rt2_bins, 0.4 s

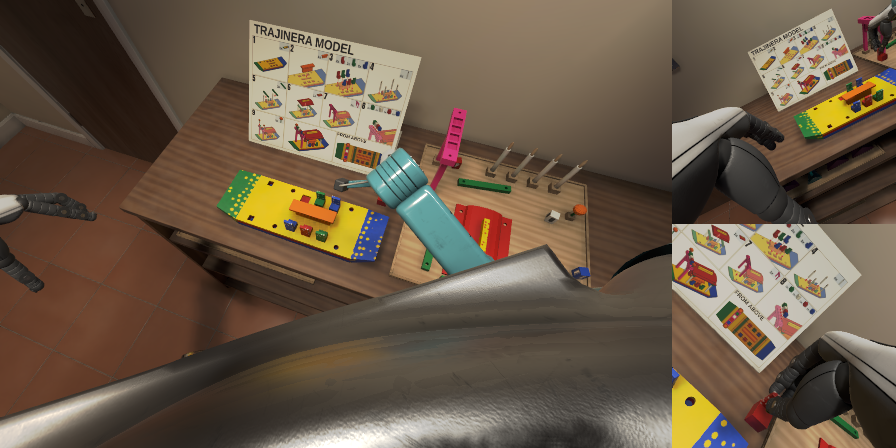R 409 -231 132, 4 -3 -100, 83 -55 5, 1, tips 15 39 124, 21 55 125, 4 54 125. L 375 327 263, -16 -25 -96, -84 54 0, 96, tips 15 12 123, 21 -106 124, 4 -106 125. Base. Head -17 63. Camera 87 -19 681, 43 -13 -89, -30 -96 0

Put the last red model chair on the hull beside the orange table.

0 168 192 128 127 128 119 255 128 128 128 128 128 128 128 128 128 128 128 128 128 128 128 0 128 128 128 128 128 128 128 128 128 128 128 128 128 128
